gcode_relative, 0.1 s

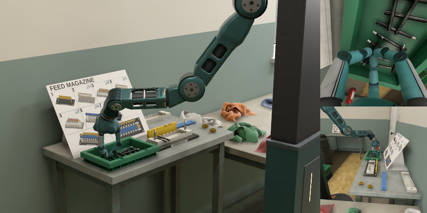R 518 246 28, 5 -1 -100, -97 25 -5, 3, tips 0 -13 152, 7 4 150, -7 4 150. Base. Camera -785 1507 707, 61 -74 -27, -77 -64 0

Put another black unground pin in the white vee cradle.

G91 G1 X-0.1 Y0.0 Z6.3 A0.0 B0.0 C0.0 S0.0
